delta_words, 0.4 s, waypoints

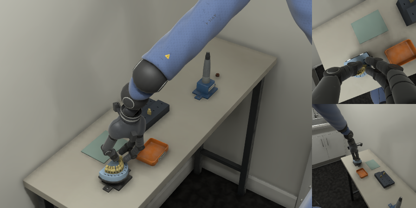R -110 1036 1073, -20 97 14, 89 12 45, 6, tips 0 -15 177, 15 12 177, -15 14 178. Base. Camera 1126, 0 62 79, 100 0 0

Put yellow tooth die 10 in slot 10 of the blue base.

R down 4 away 1 tipaway 0 close 6t500502499i500500500m500496499 B500500500
